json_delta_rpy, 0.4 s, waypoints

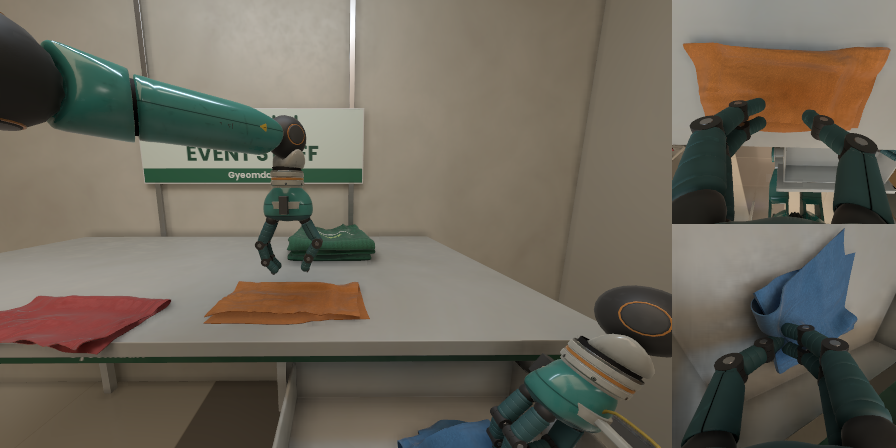R 443 -233 673, 8 46 -89, -3 89 46, 0, tips 0 -8 146, 12 5 147, -12 4 146. L 615 89 879, 1 0 -100, -1 -100 0, 40, tips 0 29 146, 12 -28 147, -12 -28 147. Base. Head 0 9. Camera 195 0 1021, 99 0 -15, 0 -100 0

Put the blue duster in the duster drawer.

{"right": {"position": {"x": 1.0, "y": -3.0, "z": 0.0}, "rotation": {"roll": 0.3, "pitch": -0.1, "yaw": 0.1}, "thumb": {"thumb_x": 0.0, "thumb_y": 27.0, "thumb_z": -16.0}, "index": {"index_x": 0.0, "index_y": -21.3, "index_z": -11.8}, "middle": {"middle_x": 0.0, "middle_y": -19.3, "middle_z": -10.1}}, "left": {"position": {"x": 0.0, "y": -0.1, "z": 0.0}, "grip": 0.31, "thumb": {"thumb_x": 0.0, "thumb_y": 0.0, "thumb_z": 0.1}, "index": {"index_x": 0.0, "index_y": 0.7, "index_z": -0.5}, "middle": {"middle_x": 0.0, "middle_y": 0.6, "middle_z": -0.4}}, "head": {"pan": -0.1, "tilt": 0.0}}
